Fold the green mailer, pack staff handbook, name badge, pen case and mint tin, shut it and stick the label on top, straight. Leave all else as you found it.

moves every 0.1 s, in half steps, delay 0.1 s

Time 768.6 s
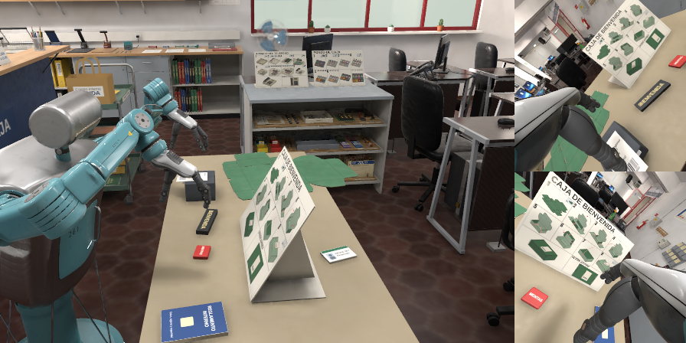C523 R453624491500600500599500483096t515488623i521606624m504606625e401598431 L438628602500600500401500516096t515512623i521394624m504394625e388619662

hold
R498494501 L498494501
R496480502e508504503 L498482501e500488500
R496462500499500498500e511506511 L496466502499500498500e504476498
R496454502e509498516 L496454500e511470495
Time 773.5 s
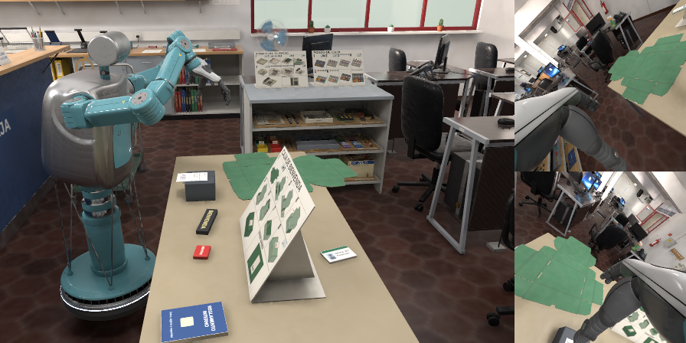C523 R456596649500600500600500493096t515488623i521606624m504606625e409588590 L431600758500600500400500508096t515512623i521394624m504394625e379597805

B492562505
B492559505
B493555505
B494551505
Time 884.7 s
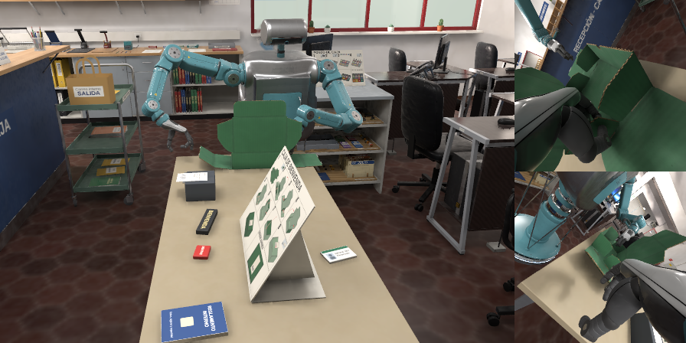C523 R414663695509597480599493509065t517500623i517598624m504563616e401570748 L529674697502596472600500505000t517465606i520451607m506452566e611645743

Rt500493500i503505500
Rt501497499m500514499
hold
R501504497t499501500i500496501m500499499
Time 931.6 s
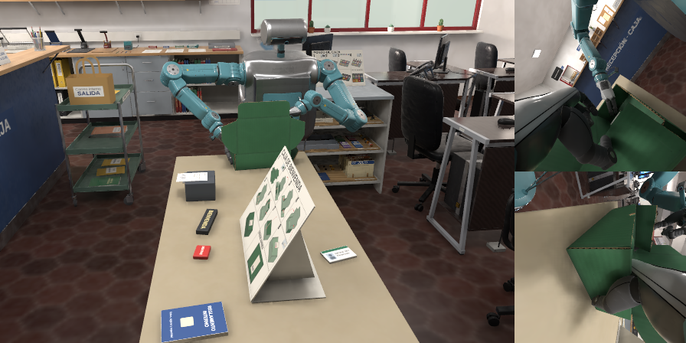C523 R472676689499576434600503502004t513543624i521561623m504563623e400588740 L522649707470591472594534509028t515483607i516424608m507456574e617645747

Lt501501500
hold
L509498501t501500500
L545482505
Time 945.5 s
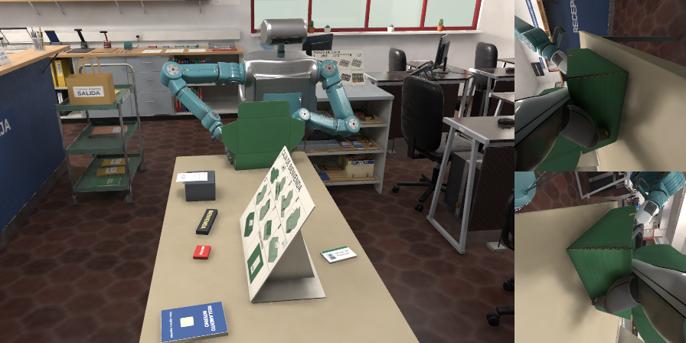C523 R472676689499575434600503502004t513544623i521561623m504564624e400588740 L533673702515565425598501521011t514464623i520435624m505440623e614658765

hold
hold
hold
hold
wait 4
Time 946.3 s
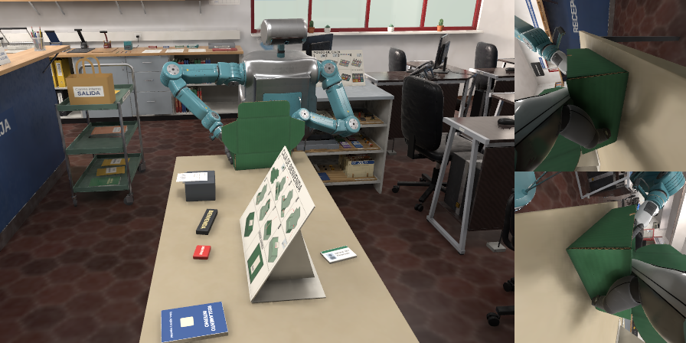C523 R472676689499575434600503502004t513544623i521561623m504564624e400588740 L533673702515565425598501521011t514464623i520435624m505440623e614658765

hold
hold
hold
hold
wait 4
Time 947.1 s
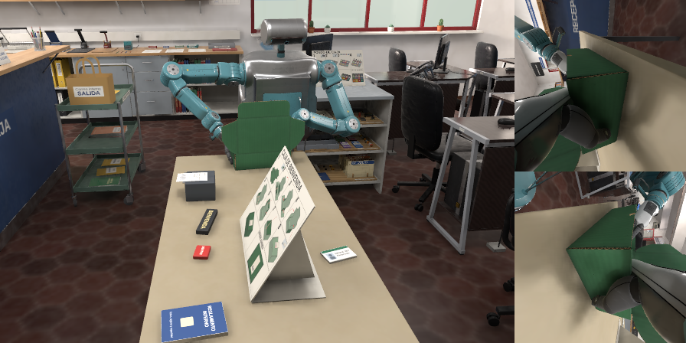C523 R472676689499575434600503502004t513544623i521561623m504564624e400588740 L533673702516565425598501521011t514464623i520435624m505440623e614658765

hold
hold
hold
hold
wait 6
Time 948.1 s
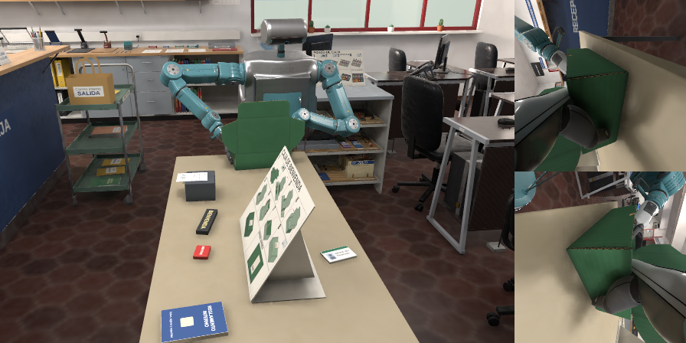C523 R472676689499575434600503502004t513544623i521561623m504564624e400588740 L533673702516565425598501521011t514464623i520435624m505440623e614658765

hold
hold
hold
Lt504478491i500506498m500503499
Lt505471486i500512496m500506498
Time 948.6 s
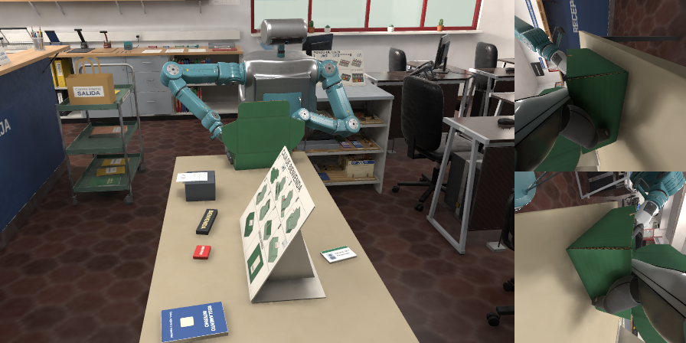C523 R472676689499575434600503502004t513544623i521561623m504564624e400588740 L533673702516565425598501521011t514464623i520435624m505440623e614659765

Lt505470485
L498530501486506497500t505468485i500508498m500507498
hold
Li500506498
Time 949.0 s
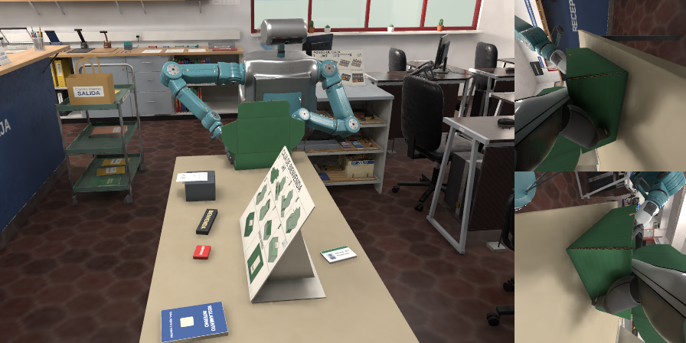C523 R472676689499575434600503502004t513543624i521561623m504564624e400588740 L533673702517565425598500522004t514462623i521443622m504443623e614659765

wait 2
Rt503515494i500495499m500497499 L500524500491506499500t502483494i500503499m500503499
Rt500499500i500499500m500499500 L499518498496506500500t500499500i499500500m500501500
R499502503495492498500i500501500m500501500 L499512498496506502500t500501500i500499500m500499500
R500494504492486497500t500499500i500502500m500502500 L498506496498506501500t501501500i500498500m500498500
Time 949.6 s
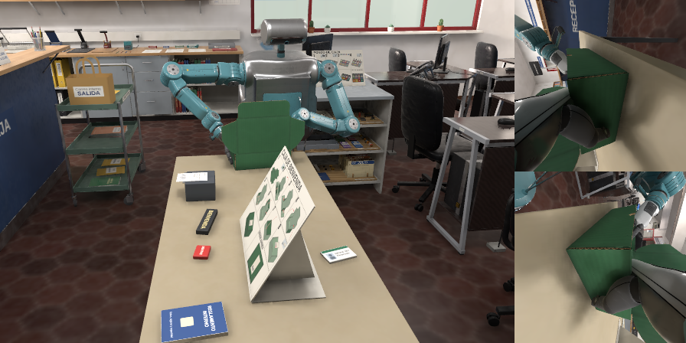C523 R472676689499575434600503502005t513542624i521561623m504564624e400588740 L533673702516566427598500521005t513463624i521443622m504443623e614658764

R500488504490484496500t500500499i500503500m500503500 L501500497501504502500t501501499i500497500m500497500
R502484504491482493500t500499499i500503500m500503500 L501494497503504501500t501501499i500497500m500497500
R502482504493482494500t500488499i500510501m500509501 L501490497505502502500t502510500i500489502m500491501
R503484503494482496500t501482499i500510501m500507501 L499488498508502503500t502512501i501489503m500491502
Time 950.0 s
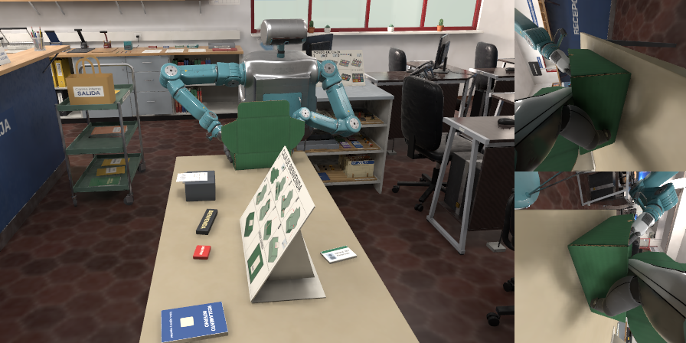C523 R472674690508573432599501513012t514539624i521564623m504567624e397591746 L533673702514569429598500520011t514466623i520440622m504440623e615657762

Rt501484500i500507502m500504501 Lm500493501
R500498500497496499500t501493501i500502501m500500501 Lt500503501
Rt501499501i500498501m500498501 Li500500501m500498500
R500500500i500497500m500497500 Lt500499500
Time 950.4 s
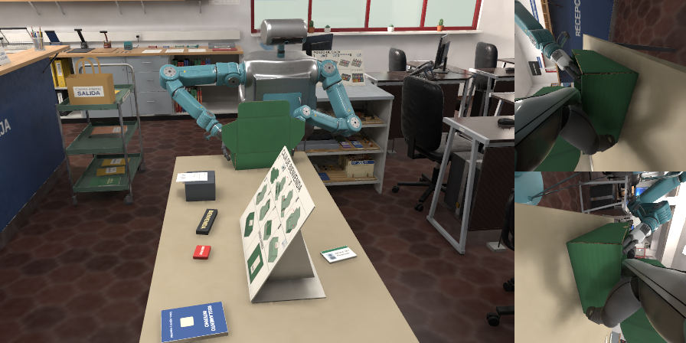C523 R473672690515570431598499521036t514522624i521574625m504573625e396593750 L533671702512572432598501519032t515477624i521430625m504431625e615656761

Ri500497500
Rt500501500i500498500
hold
hold
R500482511514500503500 L499480507514500503500
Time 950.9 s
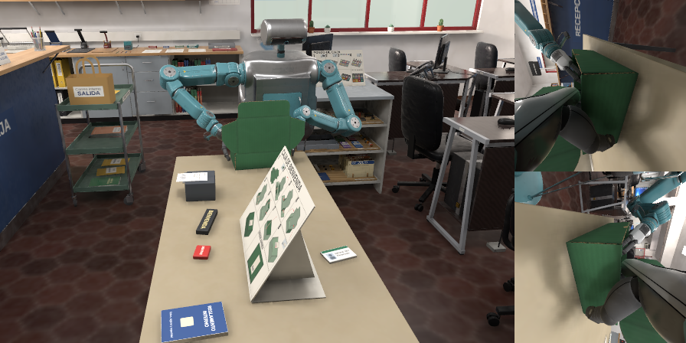C523 R473671690515570430598499521032t515523624i521570625m504570625e396593751 L533671702512572431598501519031t515476624i521430625m504430625e615656761

R498460520528500504500 L499460518528500505500
R495450524531502507500 L499448522531500507500
R494452526530506505500 L499450522529496507500
R491452525530510500500 L497450523528490510500
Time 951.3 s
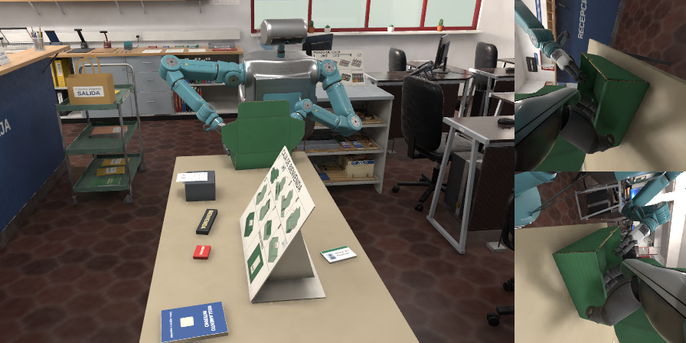C523 R473665694513580441598499520031t515524624i521570625m504570625e399579747 L533665705510581443598501519031t515476624i521430625m504430625e613654755

R490452524529516497500 L499452522527484513500
R491452521526518495500 L499452522523482514500
R499454522527516497500 L500456522521482513500
R523454529527506502500 L499472513514488507500
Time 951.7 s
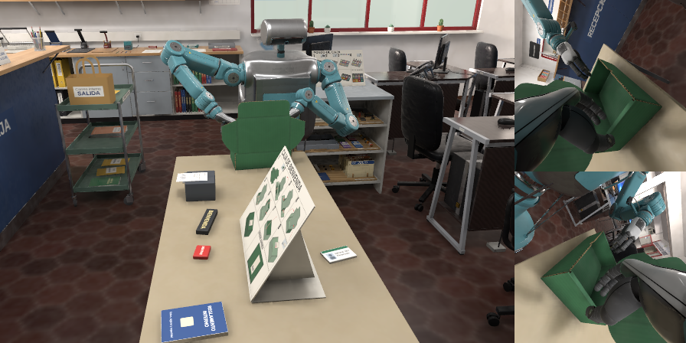C523 R471655700509590458599494509031t515524624i521570625m504570625e403564750 L532655711507591460596505529031t515476624i521430625m504430625e608652750

R552456537524496505500
R570458542522490506500
R573458545522488506500
R571458544524488505500
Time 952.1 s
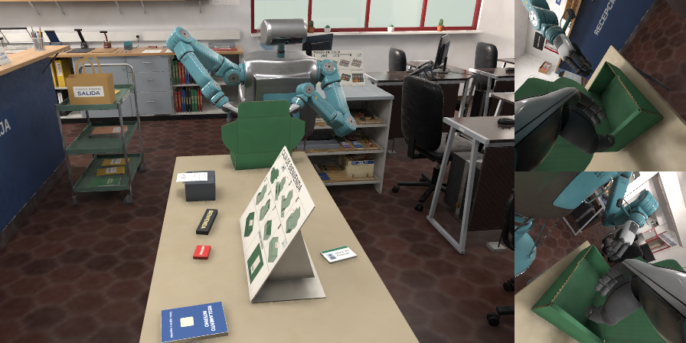C523 R480646708506597475600496508031t515524624i521570625m504570625e413550746 L532651713506594466594506534031t515476624i521430625m504430625e606652748

R571458544524488505500
R570458542522488506500e553466478
R566460539521488504500e541480478
R542474523514492503500e520494485
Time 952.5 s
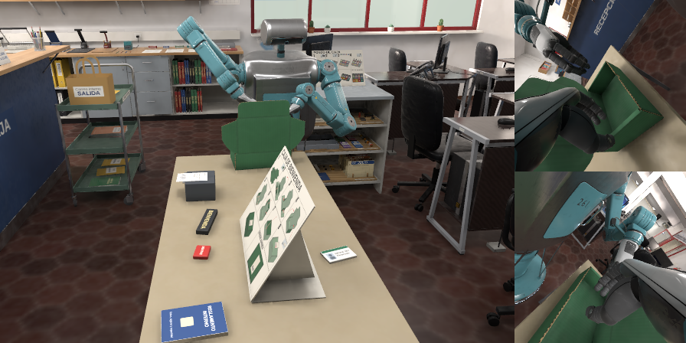C523 R495637718502600492599499516031t515524624i521570625m504570625e427539741 L532651712506594466594506534031t515476624i521430625m504430625e606652749

R516492508 L500502500501500502500
L500500500
hold
R499500498
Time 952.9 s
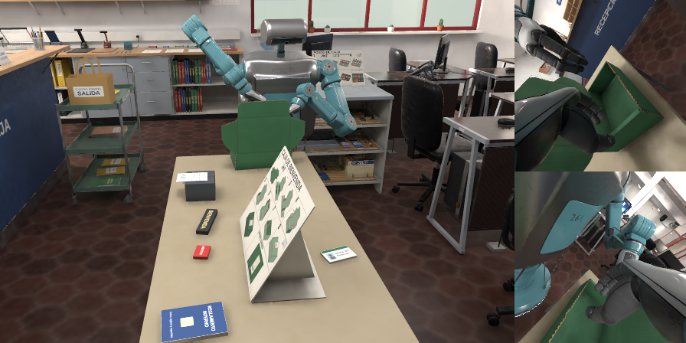C523 R500634721501600498598499519031t515524624i521570625m504570625e430538739 L532651712505594466594507534031t515476624i521430625m504430625e606652749

hold
hold
R497498499
hold
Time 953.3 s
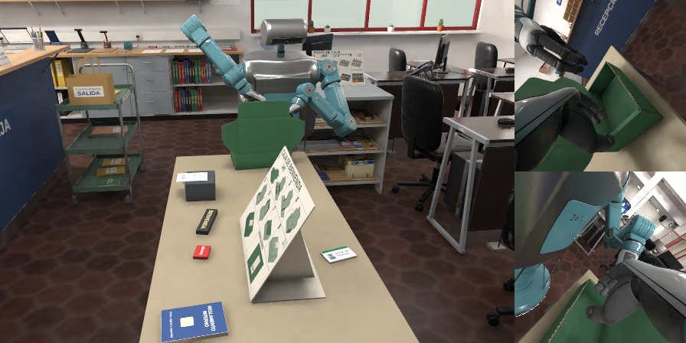C523 R500634721501600498598499519031t515524624i521570625m504570625e430538739 L532651713505594466594507534031t515476624i521430625m504430625e606652749

hold
hold
R501498497
R501494491497504497500
R502490480492508492500e489500511
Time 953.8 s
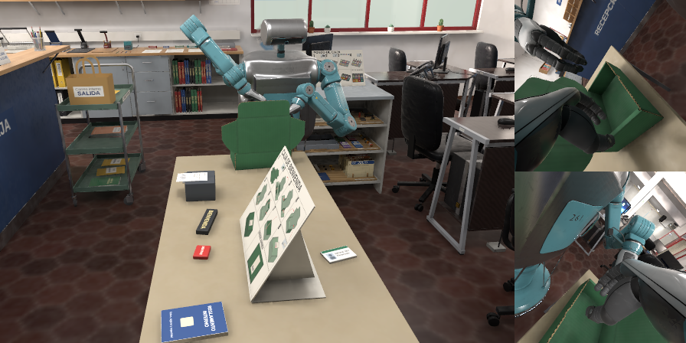C523 R500633721501600498598499519031t515524624i521570625m504570625e429538740 L532651713505594466594507534031t515476624i521430625m504430625e606652749

R502482464486514487500e484500518
R501472445480520483500e479502526
R495462431473526481500e472504536
R482454416468532481500e466508543
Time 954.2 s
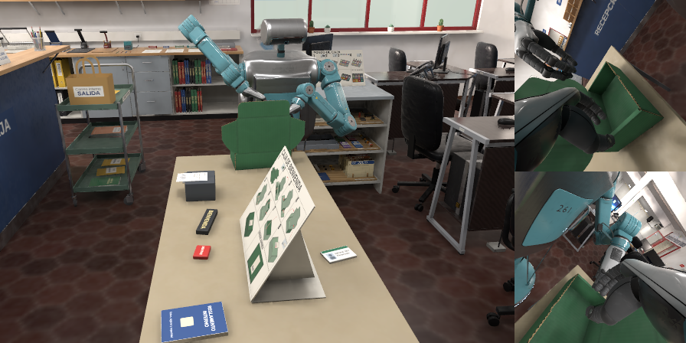C523 R500629713509599488599492510031t515524624i521570625m504570625e426538743 L532651713505594466594507534031t515476624i521430625m504430625e606652749

R467446405464540481500e460512549
R447442401461546484500e457518553
R426442401462550488500
R406446410467554494500
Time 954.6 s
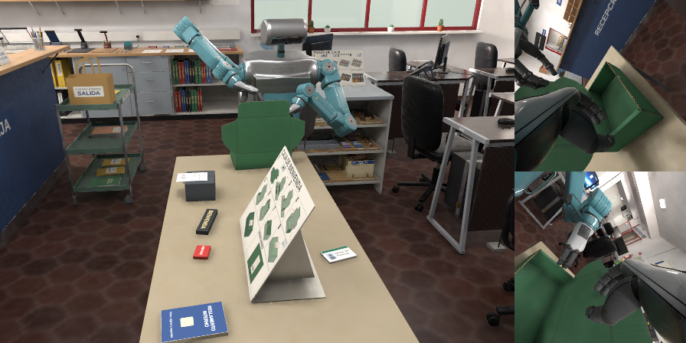C523 R494618693515591460597478487031t515524624i521570625m504570625e418541753 L532651713505594466594507534031t515476624i521430625m504430625e606652749

R388458424474556500500e456536555
R376476442483556505500e453548552
R366500465497554508500e449560550
R377520491511546511500e455562543
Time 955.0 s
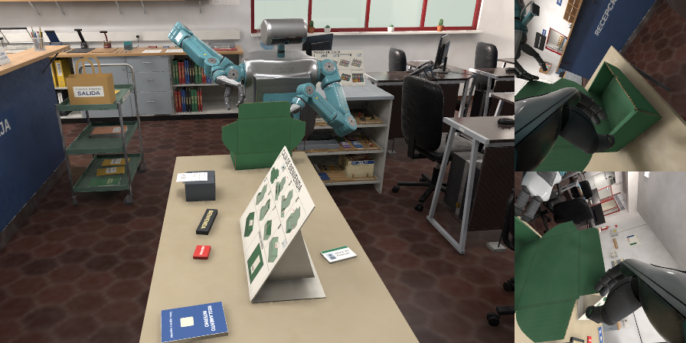C523 R471609676497581441585471456031t515524624i521570625m504570625e409548765 L532651713505594466594507534031t515476624i521430625m504430625e606652749

R402538515522534510500e461562532
R428552535532520508500e465564526
R454560550539506505500e470562517
R480560561543492504500e474560506
